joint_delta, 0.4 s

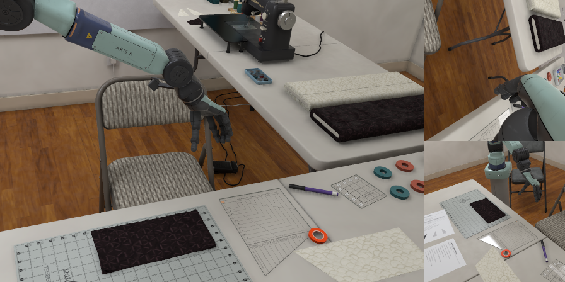R joints -14 45 24 74 -18 32 -44, 627 340 869, 31 -27 -91, 28 94 -19, 96, tips 15 -10 123, 21 104 125, 4 103 125, -13 105 122, -27 100 105. Camera 972 -646 1532, -27 80 -53, 92 37 10

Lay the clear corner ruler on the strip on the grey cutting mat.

R558594593389473597243500t500500501i500500500m500500500l499503498
